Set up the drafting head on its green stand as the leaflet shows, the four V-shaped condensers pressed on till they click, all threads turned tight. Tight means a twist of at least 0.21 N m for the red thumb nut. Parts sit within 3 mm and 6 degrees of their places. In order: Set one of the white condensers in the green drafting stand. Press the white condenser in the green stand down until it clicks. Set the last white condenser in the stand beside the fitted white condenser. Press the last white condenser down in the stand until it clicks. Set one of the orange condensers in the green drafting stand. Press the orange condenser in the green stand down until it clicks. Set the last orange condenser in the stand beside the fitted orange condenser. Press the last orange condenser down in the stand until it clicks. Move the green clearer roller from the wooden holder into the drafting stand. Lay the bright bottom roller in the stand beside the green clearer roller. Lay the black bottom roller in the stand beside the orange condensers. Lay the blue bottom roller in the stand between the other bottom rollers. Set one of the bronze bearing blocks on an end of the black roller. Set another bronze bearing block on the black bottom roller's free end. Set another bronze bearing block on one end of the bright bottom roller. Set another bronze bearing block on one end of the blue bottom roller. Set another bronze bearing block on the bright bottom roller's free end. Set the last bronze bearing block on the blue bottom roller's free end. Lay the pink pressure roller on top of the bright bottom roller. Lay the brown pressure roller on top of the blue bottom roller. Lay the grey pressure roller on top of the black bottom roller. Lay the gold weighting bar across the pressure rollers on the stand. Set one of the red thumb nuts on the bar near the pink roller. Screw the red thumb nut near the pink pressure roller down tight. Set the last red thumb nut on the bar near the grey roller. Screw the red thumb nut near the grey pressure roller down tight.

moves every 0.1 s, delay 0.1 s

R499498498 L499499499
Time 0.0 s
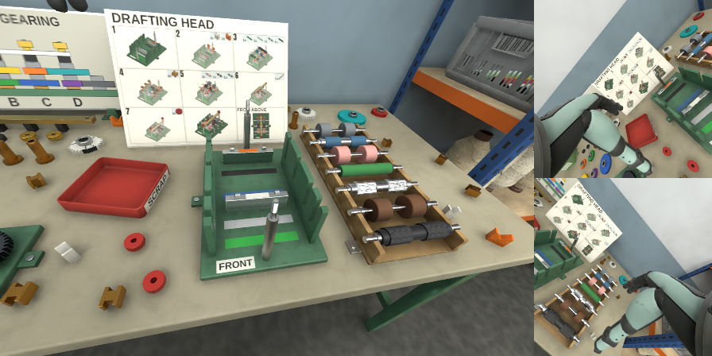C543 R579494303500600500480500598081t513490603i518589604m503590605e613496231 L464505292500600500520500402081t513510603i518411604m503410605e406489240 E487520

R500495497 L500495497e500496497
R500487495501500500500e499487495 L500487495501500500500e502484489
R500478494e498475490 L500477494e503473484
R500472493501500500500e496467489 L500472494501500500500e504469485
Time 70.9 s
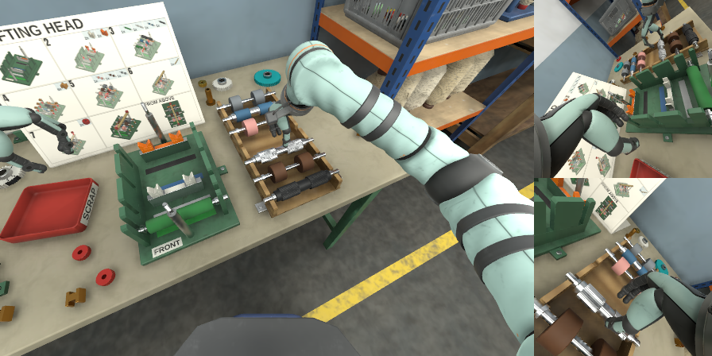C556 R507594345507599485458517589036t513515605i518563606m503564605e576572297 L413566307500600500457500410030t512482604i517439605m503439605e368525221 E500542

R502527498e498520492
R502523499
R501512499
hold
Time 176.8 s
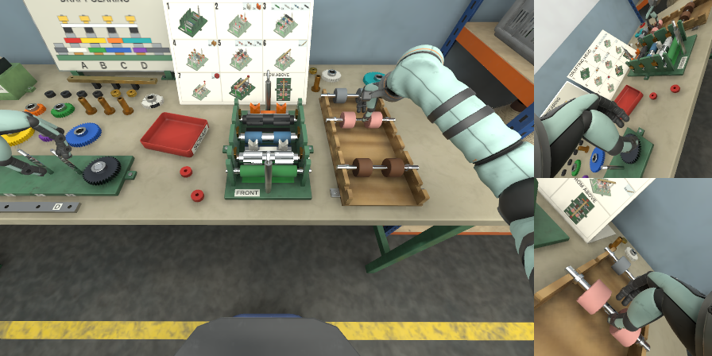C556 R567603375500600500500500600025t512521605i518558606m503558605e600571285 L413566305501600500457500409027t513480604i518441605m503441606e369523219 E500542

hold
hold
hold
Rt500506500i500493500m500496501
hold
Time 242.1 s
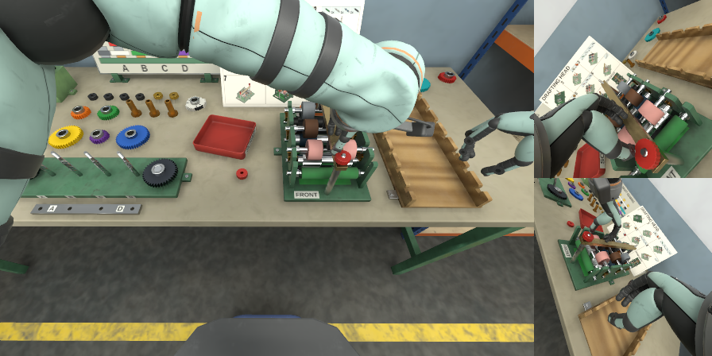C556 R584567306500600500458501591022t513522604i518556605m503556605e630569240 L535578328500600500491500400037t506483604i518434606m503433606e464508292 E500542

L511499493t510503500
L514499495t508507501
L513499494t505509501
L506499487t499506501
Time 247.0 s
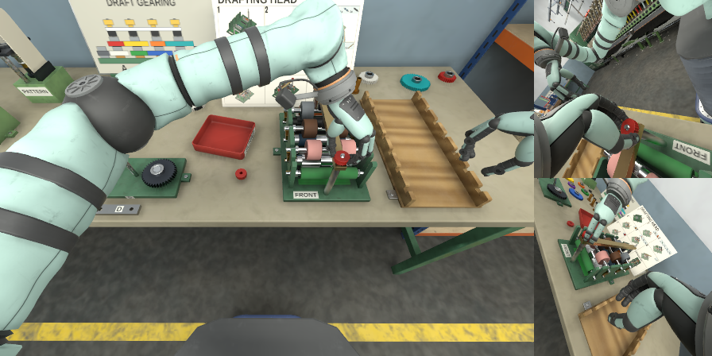C556 R584567306500600500458500591022t513522604i518556605m503556605e629569240 L535578318502600499417502556020t516477604i517443605m503447605e451543303 E500542

hold
L499498498500500500500t493482494m500506498
hold
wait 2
Lt494485495i500512496m501504498
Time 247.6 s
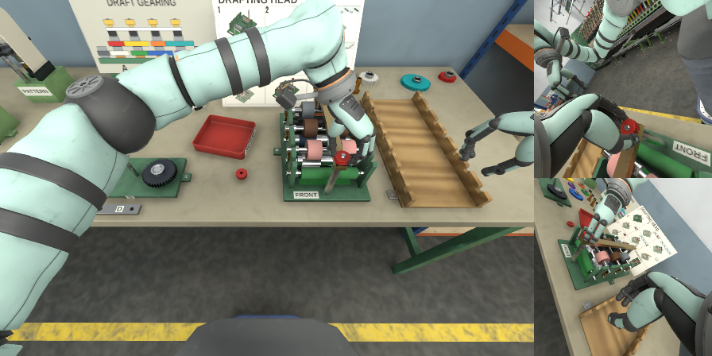C556 R584567306500600500458500591022t513522604i518556605m503556605e629569240 L535578318502600499417502556020t515478604i517443605m503447605e451543303 E500542

Lt498494499i500505499m500502500
Lt500501500i500499500m500499500
Lt500501500i500499500
Lt500501500i500498500m500498500
Lt500502500i500498500m500497500
Lt500505500i500495500m500493500
Lt499507500i500494500m501489500
Lt498505500i500496500m501492500
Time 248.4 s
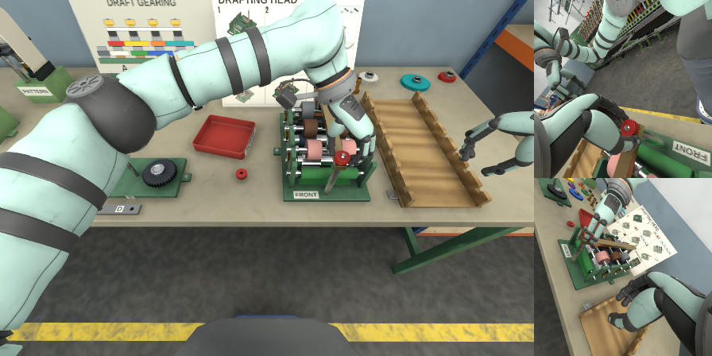C556 R584567306500600500458500591022t513522604i518556605m503556605e629569240 L535578318502600499417502556031t515483604i517438605m503441605e451543303 E500542

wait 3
Lt499500500
hold
hold
L498499499502479502500
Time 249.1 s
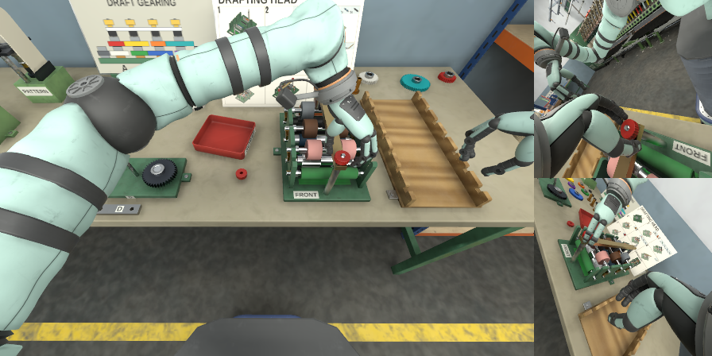C556 R584567306500600500458500591022t513522604i518556605m503556605e629569240 L535578318502600499417502556039t513486604i517435605m503435605e451543303 E500542

L498499498502456502500
L497498498501448500500
L498497498500452499500i501500500
L500497498499471498500
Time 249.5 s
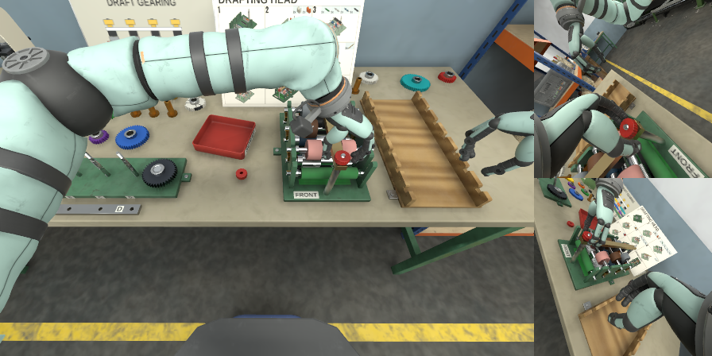C556 R584567306500600500458500591022t513522604i518556605m503556605e630569240 L535578318499600501401499490039t513486604i517435605m503435605e440532303 E500542

L500498498499490498500
L499499499500498500500
hold
hold
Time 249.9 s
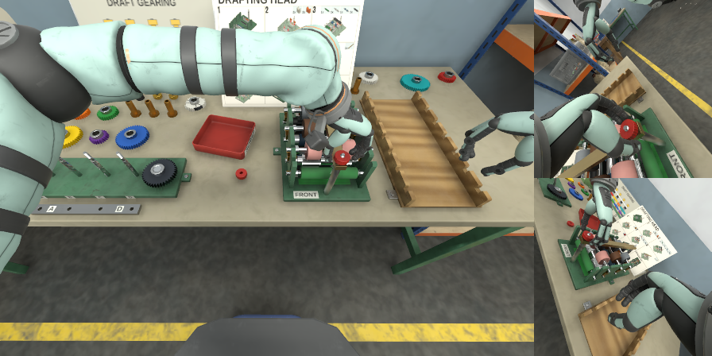C556 R584568306500600499458501591022t513522604i518556605m503556605e629569240 L535578318500600500402500481039t513486604i518435605m503435605e439530303 E500542

Lt500497500i500503500m500503500
L499498499t500495500i500505500m500505500
Lt500495500i500505500m500505500
Lt500495500i500505500m500505500
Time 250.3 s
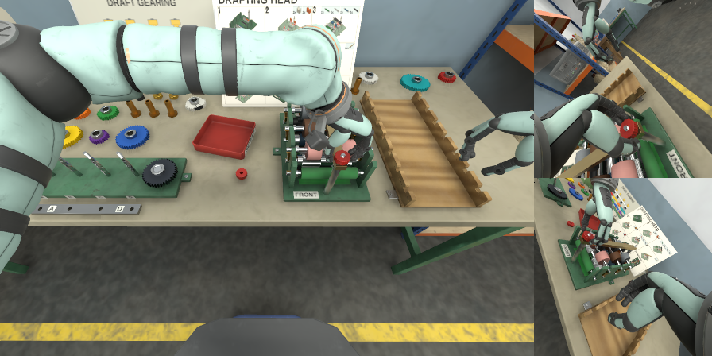C556 R584567306500600500458500591022t513522604i518556605m503556605e629569240 L535578318500600500402500481031t513483605i518440605m504439605e439530303 E500542

Lt500496500i500505500m500505500
Lt500496500i500505500m500505500
Lt500496500i499500500m500505500
Lt500499500i500502500m500501500
Lt500492498i499507498m500502499
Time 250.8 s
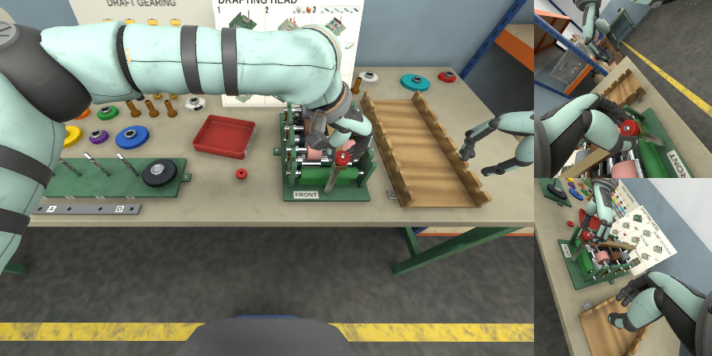C556 R584568306500600500458500591022t513522604i518556605m503556605e629569240 L535578318500600500402500481024t513479605i518442606m503443606e439530303 E500542

Lt501484495i500513496m500505497
L499499499500502500500t501485496m500505498
L499498499500511500500t501485496i499513497m500506498
L499498498500521500500t501484496
L498499498500525500500t500482494i499514496
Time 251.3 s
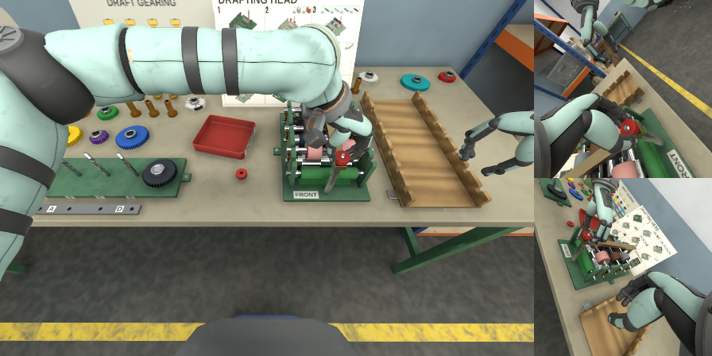C556 R584567306500600500458500591022t513522604i518556605m503556605e629569240 L535578318500600500400500492021t514478604i517442606m503445605e440534304 E500542

L498499498500526500500t499480493i500517495m501506498
L499498498500527500500t497480493i500518494
L499498497500527500500t495481493i500519494
L498499498500527500500t493480493i500517494
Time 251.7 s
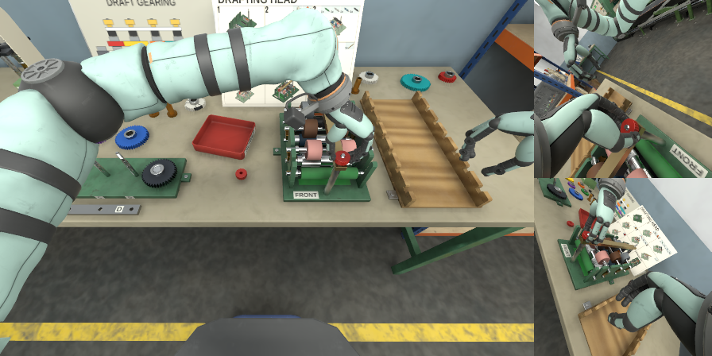C556 R584567306500600500458500591022t513522604i518556605m503556605e629569240 L535578318500600500405500531020t519477604i517443606m503445605e446541304 E500542

L498499499500525500500
L499498499501516500500t491481494
hold
L498498499t488481493i500516495
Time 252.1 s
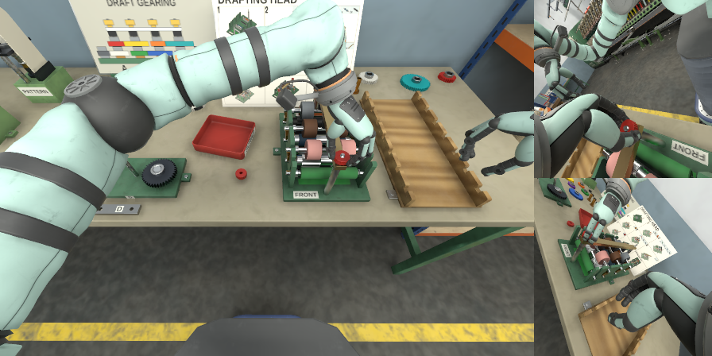C556 R584568306500600500458500591022t513522604i518556605m503556605e629569240 L535578318500600500418500557019t520476604i517444605m503446605e451543303 E500542

hold
Lt494487496i500512497m501505499
Lt496495499i500504499m500502499
Lt500501500i500499500m500499500
Lt499502500
Lt499502500i500499500m500498500
Lt499503500i500499500m500498500
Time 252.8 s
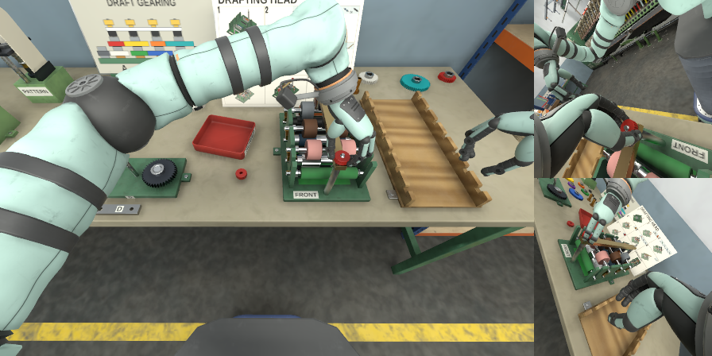C556 R584567306500600500458500591022t513522604i518556605m503556605e629569240 L535578318500600501418500557024t521478604i517440606m503443605e451543303 E500542

Lt498506500i500495499m500494499
Lt495509500i500492499m501490499
Lt494507500i500494500m501493500
Lt494504500i501498500
hold
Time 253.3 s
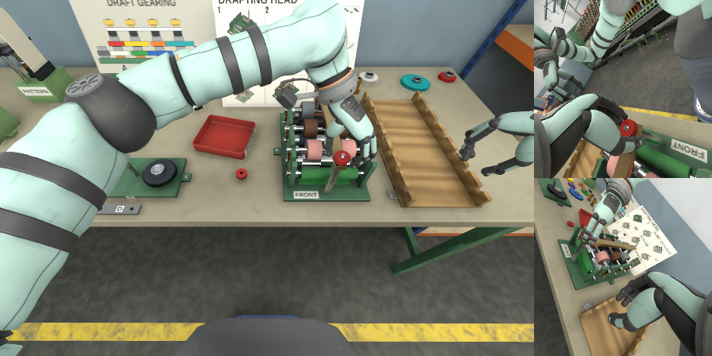C556 R584567306500600500458500591022t513522604i518556605m503556605e630569240 L535578318500600501418500557039t516486604i517434605m503435605e451543303 E500542

hold
L499486499e503490499
L496475500500498500500e499483499
L482475503500486500500
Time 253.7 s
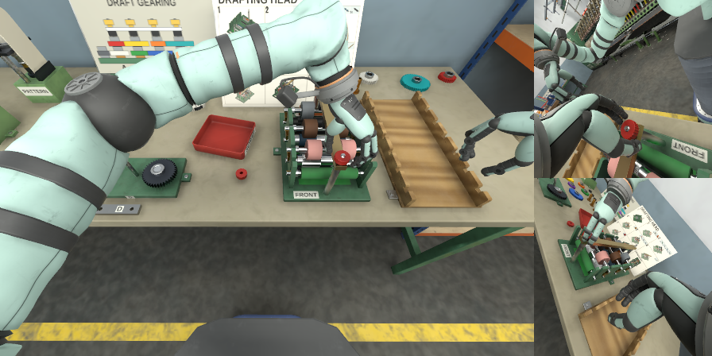C556 R584568306500600500458500591022t513522604i518556605m503556605e629569240 L535574318500600501418500557040t514487604i518434605m504434605e451539303 E500542

L467481507500474500500
L458489510499468500500t499500500
L455496510499465499500
L456499510500464500500
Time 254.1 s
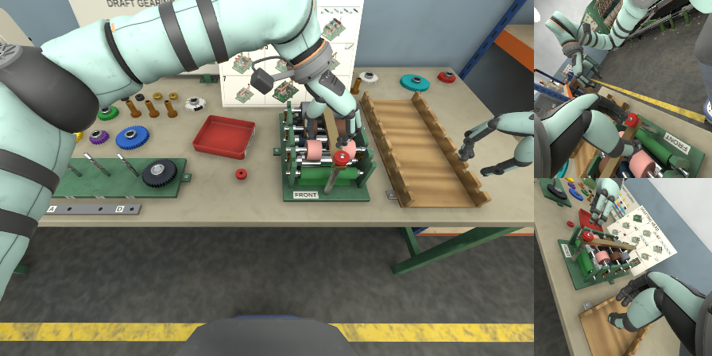C556 R584568306500600500458500591022t513522604i518556605m503556605e630569240 L520568322500600500402500520040t513487604i518434605m504434605e427533302 E500542

L457498510500465500500
L457498510499465500500e460479482
L456499510499464500500
L456500511500464500500
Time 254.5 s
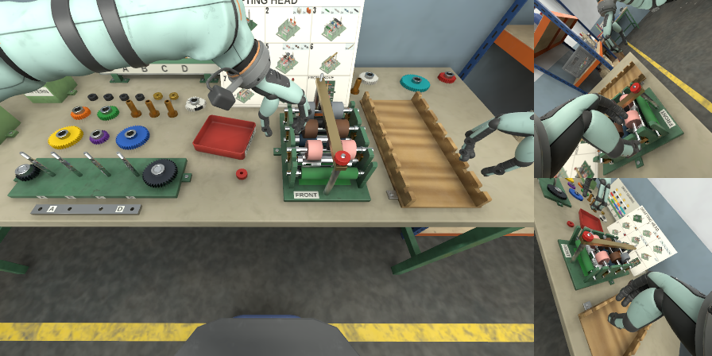C556 R584568306500600500458500591022t513522604i518556605m503556605e630569240 L501568327500600500406500466040t513487604i518434605m504434605e408524294 E500542

L458505510500465500500
L464523508499471500500
L473541506499478500500
L485552503500488501500
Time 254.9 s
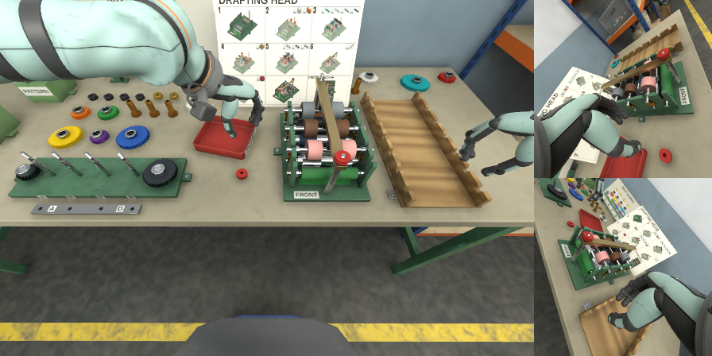C556 R585568306500600500458500591022t513522604i518556605m503556605e630569241 L485576332501600500432500426040t513487604i518434605m504434605e399524289 E500542

L495554501500496501500
L499544499
L500530498
L500515498
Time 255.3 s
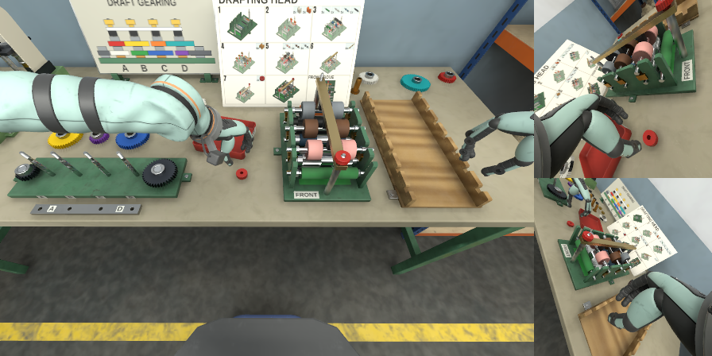C556 R585568306500600500458500591022t513522604i518556605m503556605e630569240 L482597332500600499438499422040t513487604i518434605m504434605e399535291 E500542

hold
hold
hold
hold
L499511500
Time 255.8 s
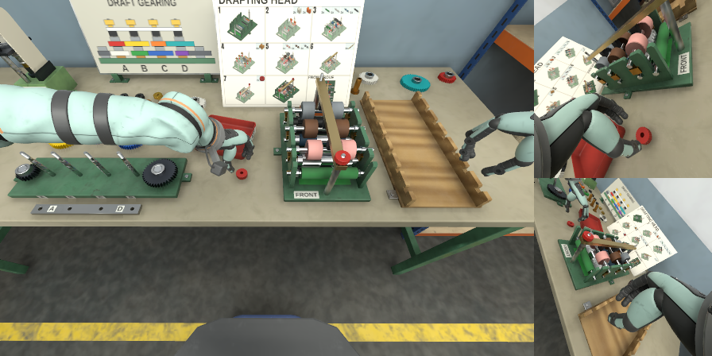C556 R585568306500600500458500591022t513522604i518556605m503556605e630569240 L482600332500600499438499422040t513487604i518434605m504434605e399536292 E500542

L500524500501500499500
L500526500
L499522499
L499513499
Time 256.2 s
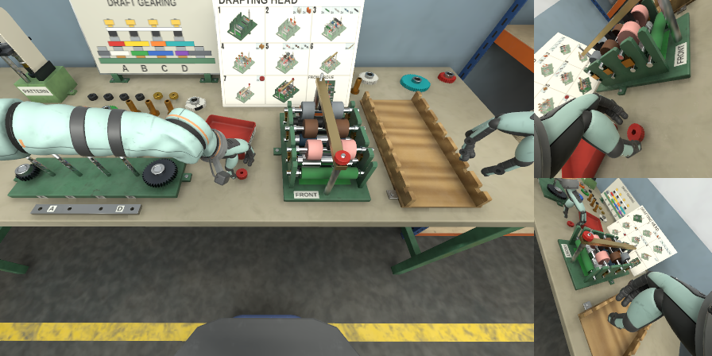C556 R585568306500600500458500591022t513522604i518556605m503556605e630569240 L483609332501600500438500422040t513487604i518434605m504434605e400544292 E500542

Le503500502
hold
hold
Lt500497500i500503500m500502500
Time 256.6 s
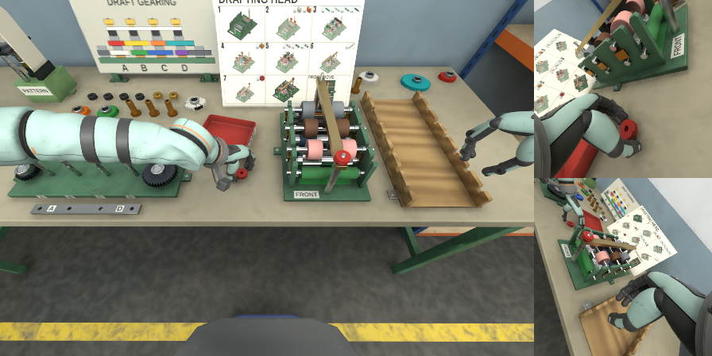C556 R585567306500600500458500591022t513522604i518556605m503556605e630569240 L482612332501600500438500422040t513487604i518434605m504434605e400543293 E500542

Lt500495500i500505500m500505500
hold
Lt500496500i500505500m500505500
Lt500496500i500504500m500505500
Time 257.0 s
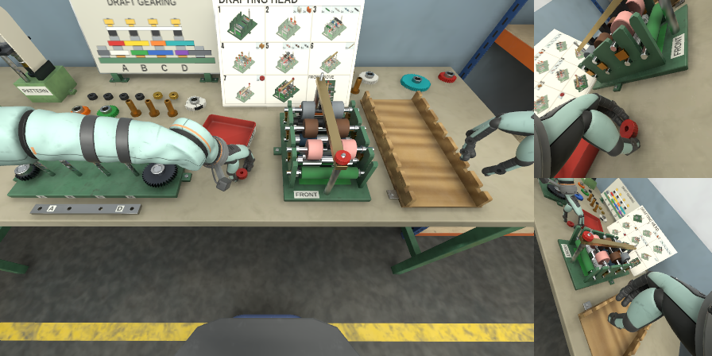C556 R585567306500600500458500591022t513522604i518556605m503556605e630569240 L483612332501600500438500422030t513482604i518440605m504439605e400543293 E500542

Li500504500m500505500
Lt500496500i500504500m500505500
Lt500501500i500499500m500505500
Lt500498500i500501500m500500499
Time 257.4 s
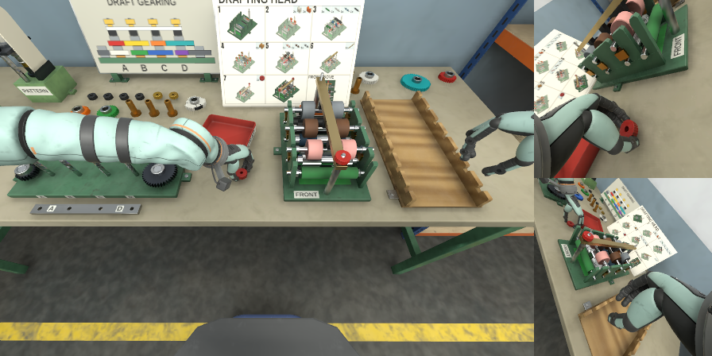C556 R585567306500600500458500591022t513522604i518556605m503556605e630569240 L483612332501600500438500422025t513481605i518442605m504444605e400543293 E500542

Lt500494499i499503499m500500499
Lt501488498i499507499m500501499
Lt500492498i500505499
L500496499i500505499m500503500
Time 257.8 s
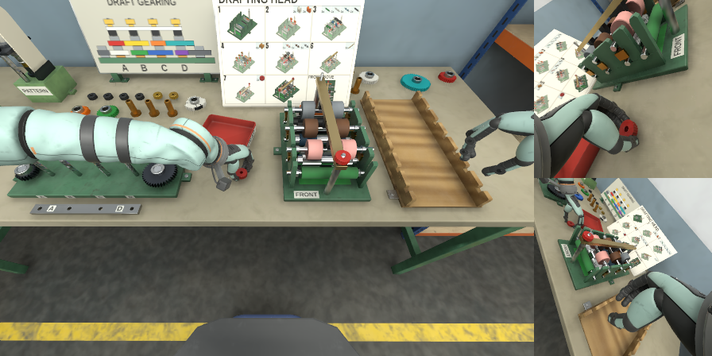C556 R585567306500600500458500591022t513522604i518556605m503556605e630569240 L483612332501600500438500422024t513479604i518443605m503443605e400543293 E500542

L501485499500499500500
L503472499
L507458500500497500500t500492499i500505499m500503499
L511447500500495500500
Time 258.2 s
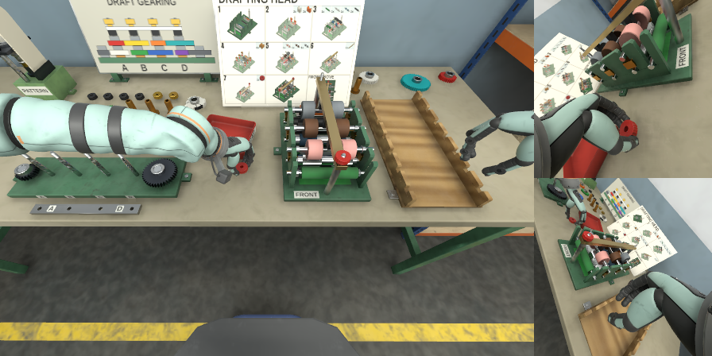C556 R585567306500600500458500591022t513522604i518556605m503556605e630569240 L484600332501600500440500420024t513480604i518443605m503444605e401536293 E500542

L513443499500495500500
L514443499500494500500t501492498i499505499
L517444500500493500500t501491498i499506499m500503499
L522448501500491500500t501490497i499507498m500504498
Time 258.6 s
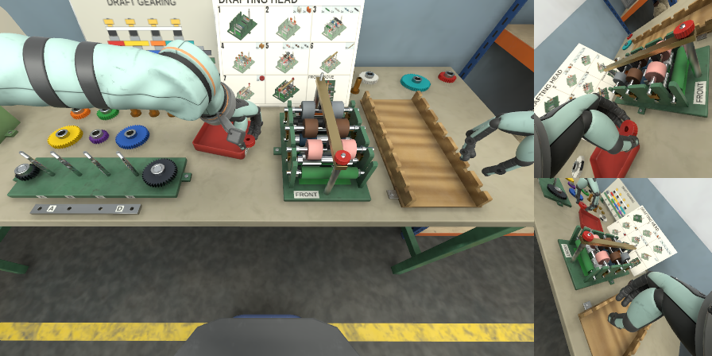C556 R585567306500600500458500591022t513522604i518556605m503556605e630569240 L491576333500600500447500415023t513479605i518443605m503444605e407521293 E500542

L534459501500486500500
L545472502500481500500e557469507
L551485502501479500500t500489497e567476506
L552494502501479500500
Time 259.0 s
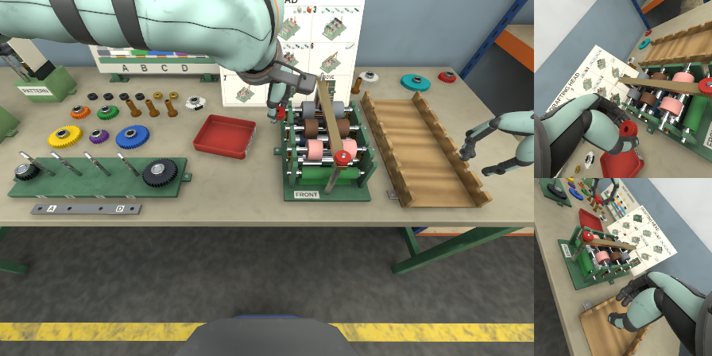C556 R584567306500600500458501591022t513522604i518556605m503556605e630569240 L510563334500600500471500404023t513479604i517444605m503445605e430508295 E500542

L542499501501482500500t500489498
L529499500501487500500
L514499500
L502499499501498499500
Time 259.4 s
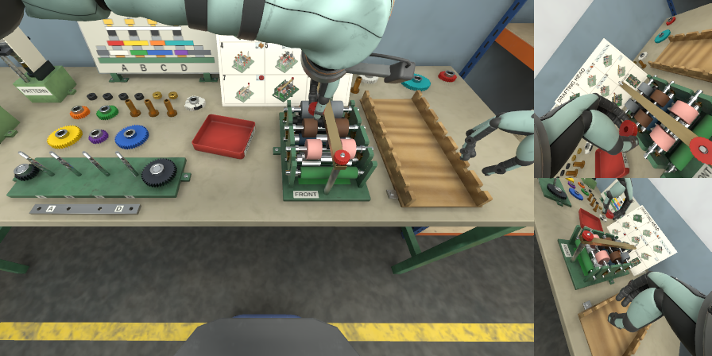C556 R584567306500600500458500591022t513522604i518556605m503556605e629569240 L523563335499600500491500400023t512479604i517444605m503444605e448506294 E500542

L498499499
hold
hold
hold
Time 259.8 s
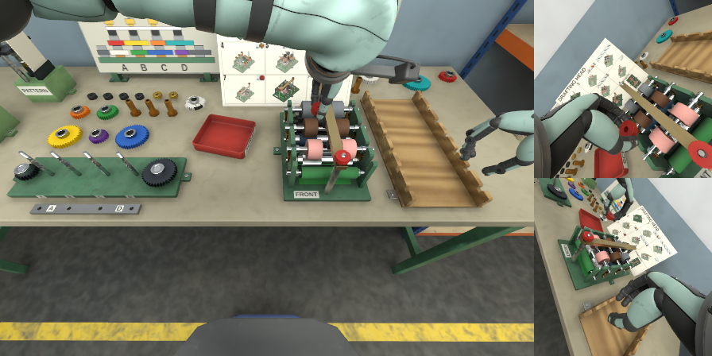C556 R584567306500600500458500591022t513522604i518556605m503556605e630569240 L524563335500600501491501400023t512479604i517444605m503444605e449506294 E500542

B503499500
B512497500
B524495500
B536493500
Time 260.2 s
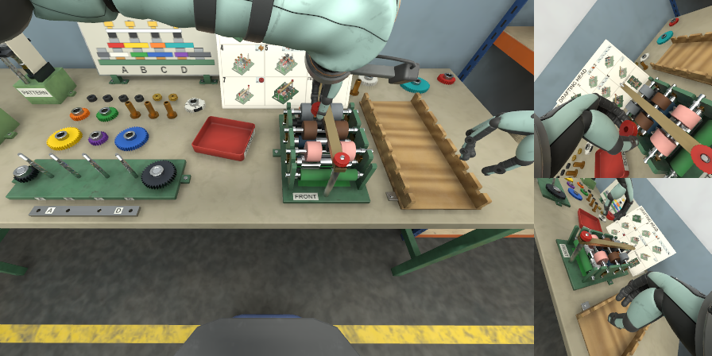C555 R585567307500600500458500591022t513522604i518556605m503556605e630569243 L524563336500600502491502400023t512479604i517444605m503444605e449507297 E500542

B545490500
B552489500
B556488500
B557488500
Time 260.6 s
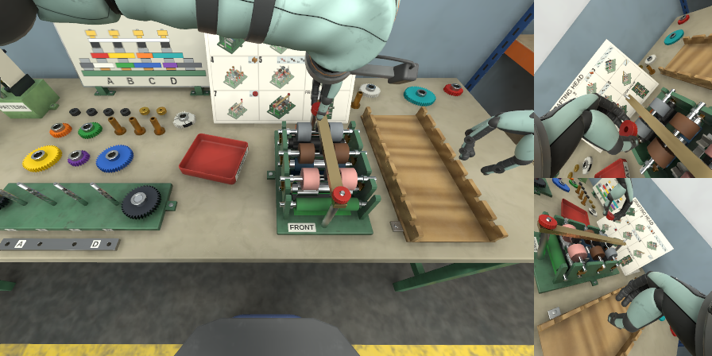C556 R584567306500600499458501591022t513522604i518556605m503556605e629569240 L524564335500600501491501400023t512479604i517444605m503444605e449506294 E500542

B555488500
B550489500
B541491500
B531493500
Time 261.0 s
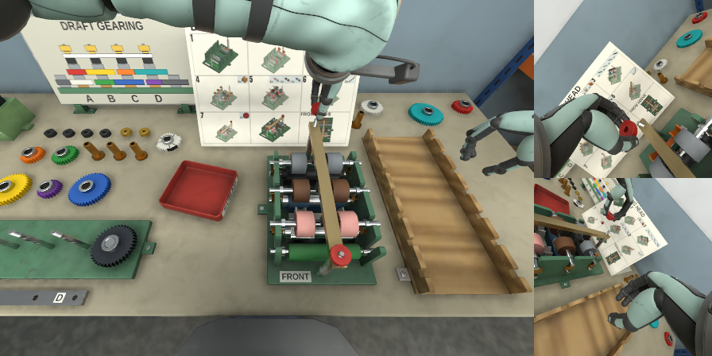C556 R584567305500600499458501591022t513522604i518556605m503556605e629568238 L523564334500600500491500400023t512479604i517444605m503444605e448505292 E500542

B520496500
hold
hold
hold
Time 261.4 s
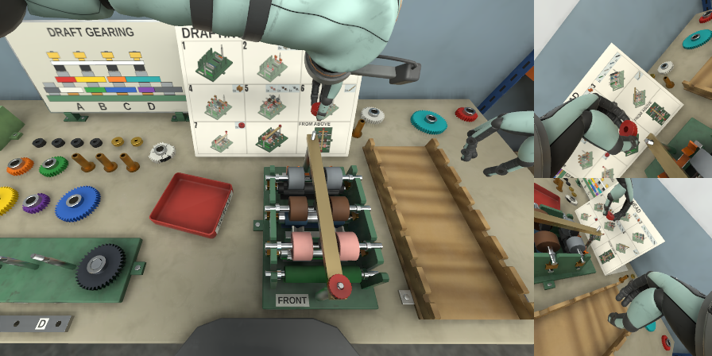C556 R584567305500600500458500591022t513522604i518556605m503556605e630568239 L523563334500600501491501400023t512479604i517444605m503444605e448505293 E500542

hold
L500501503
hold
hold
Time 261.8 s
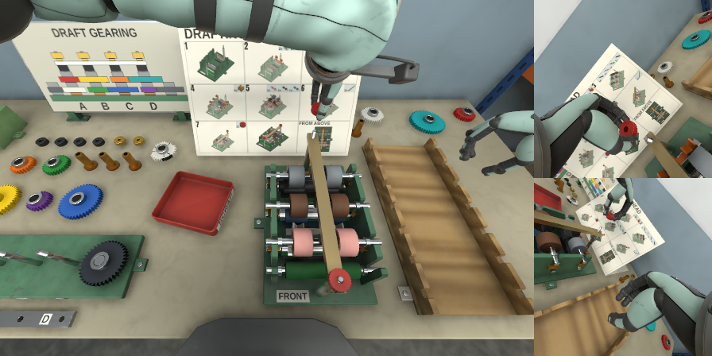C556 R584567306500600499458501591022t513522604i518556605m503556605e629569240 L523563335500600501491501400023t512479604i517444605m503444605e449506294 E500542

hold
hold
hold
L499503498
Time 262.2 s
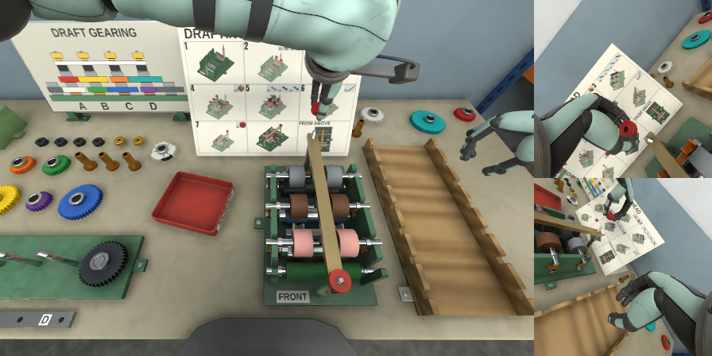C556 R584567306500600500458500591022t513522604i518556605m503556605e630569240 L523563335500600501491501400023t512479604i517444605m503444605e449506294 E500542

L499509497
L499516497
L499519497
L499512497
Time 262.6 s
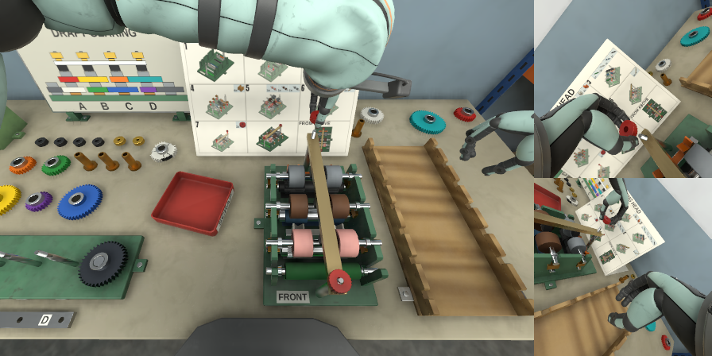C556 R584567306500600500458500591022t513522604i518556605m503556605e630569240 L523570334500600501491501400023t512479604i517444605m503444605e449508295 E500542

hold
hold
hold
L499501499500500499500
L499503499
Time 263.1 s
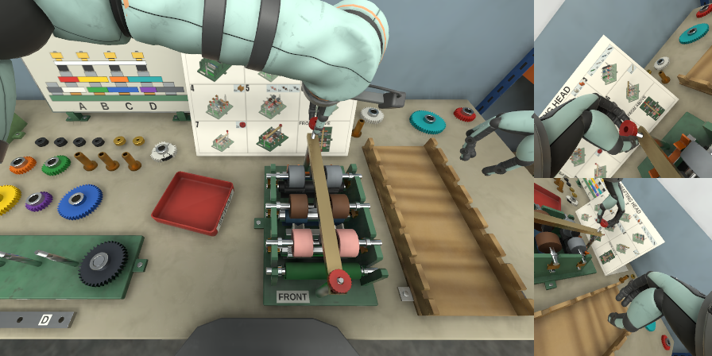C556 R584567306500600500458500591022t513522604i518556605m503556605e630569240 L524572334500600501491501400023t512479604i517444605m503444605e449509296 E500542

L499503499499500499500
L499503499
L499504499
L499505498
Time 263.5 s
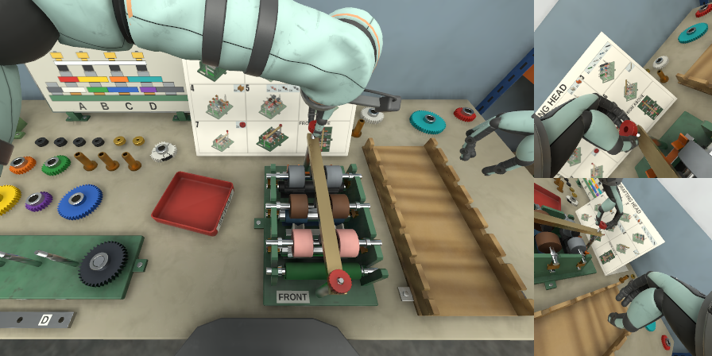C556 R584567306500600500458500591022t513522604i518556605m503556605e630569240 L524574334501600500491500400023t512479604i517444605m503444605e449511296 E500542

L499506498
L498505499501501500500
L498504499501508500500
L499502499500517500500
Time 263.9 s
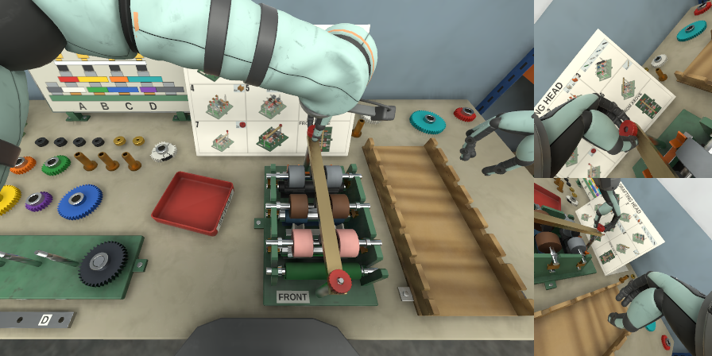C556 R584567306500600500458500591022t513522604i518556605m503556605e629569240 L523577334501600501486501401023t512479604i517443605m503444605e448513297 E500542

L499500498499530500500
L499500498500542499500
L499500499500547499500
L499500499500545500500
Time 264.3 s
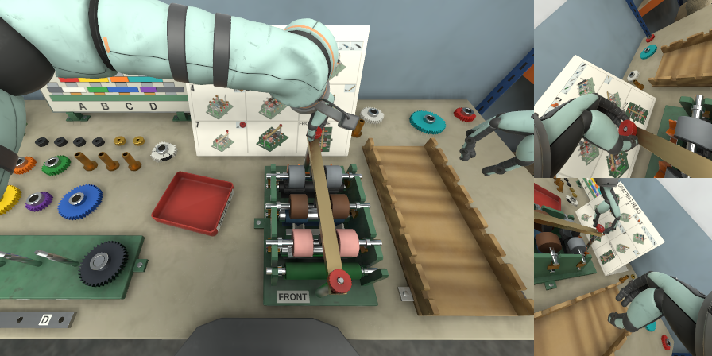C556 R584567306500600500458500591022t513522604i518556605m503556605e630569240 L524577333501600499435500424022t512479604i517443605m503444605e435523301 E500542

L499499499501528499500
L499499499500510499500
hold
hold
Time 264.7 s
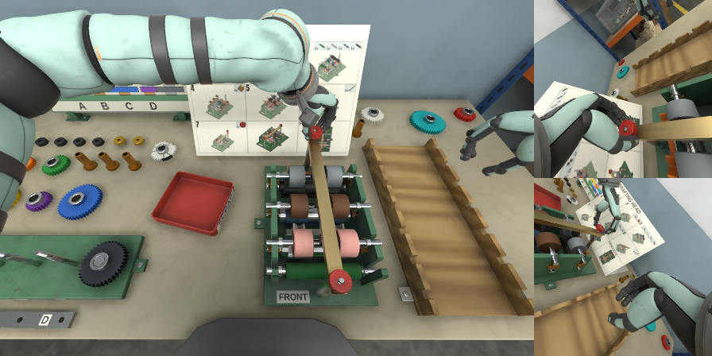C556 R584567306500600500458500591022t513522604i518556605m503556605e630569240 L524577333501600499418500442022t513479604i517443605m503444605e432528302 E500542

Lt499492498i500505499m501502500
Lt500497500i500502500m500501500
Lt500501500i500499500m500499500
Lt500501500i500499500
